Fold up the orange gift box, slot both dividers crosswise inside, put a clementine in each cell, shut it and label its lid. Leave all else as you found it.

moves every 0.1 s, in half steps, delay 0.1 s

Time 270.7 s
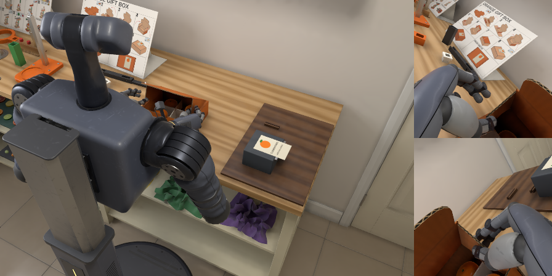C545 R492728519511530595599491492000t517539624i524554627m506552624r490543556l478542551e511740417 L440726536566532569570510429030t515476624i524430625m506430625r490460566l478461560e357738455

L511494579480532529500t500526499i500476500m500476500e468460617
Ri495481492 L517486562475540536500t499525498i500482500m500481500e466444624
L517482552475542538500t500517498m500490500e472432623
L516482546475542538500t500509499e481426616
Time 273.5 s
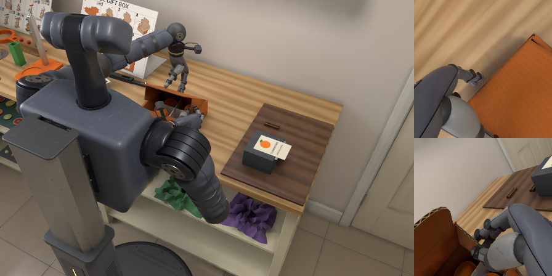C545 R492729519510531595599491492000t518537624i526551626m506549623r490543556l478542551e511740417 L472729553463576447456436437096t515513623i524394624m506394626r490460566l478461560e408689527

Lt500498501
Lt500497501
Rt495517494i494487495
Rt498506499i498496499 Lt501497501
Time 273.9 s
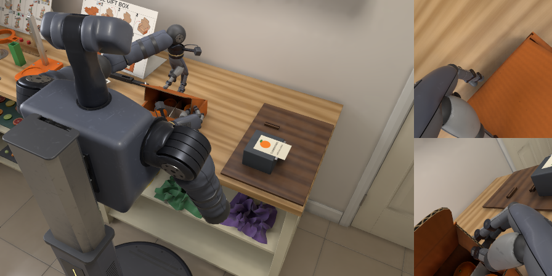C545 R492729519510531595599491492000t518537624i526551626m506549623r490543556l478542551e511740417 L472730553463576447456435438096t514514622i524394624m506394626r490460566l478461560e408689527

Rt500499500i501501500m500501500 Lt501497501
Rt500498500i502504501m500502500 Lt501496501
Rt500497499i502505500m500504500
Rt500496499i500504499m500505500
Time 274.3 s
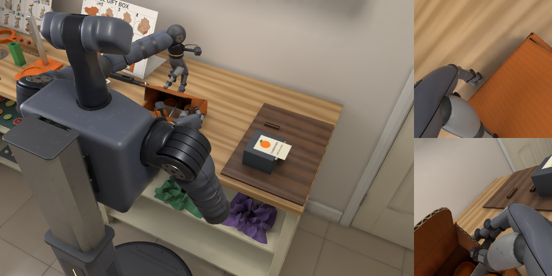C545 R492729519510531595599491492003t518534625i527554627m506551623r490543556l478542551e511740417 L472730552463576447456435438096t514513622i524394624m506394626r490460566l478461560e408689527

Rt499494500i499509499m500509502r500498503l500498504
Rt498497500i498508499m500509502r500497504l500499503 Lt502496502
Ri498505500r500498507l501498506
Rt498501500i498501500m501504501l501500503 Lt502496501
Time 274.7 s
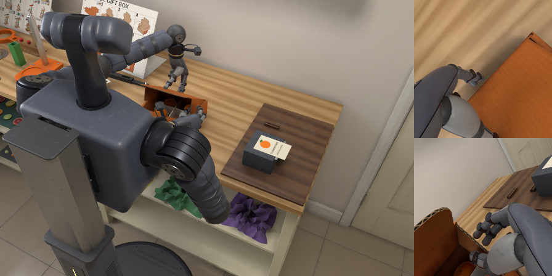C545 R492729519510531595599491493017t517530624i525563625m506561625r490541559l478540554e511740417 L471730552463576447456435438096t515513623i524394624m506394626r490460566l478461560e408689527

Rr500499503l500500503
Rr500500502l500500502
Rr500500502
hold
Rr500500501l501500501 Lt501497501
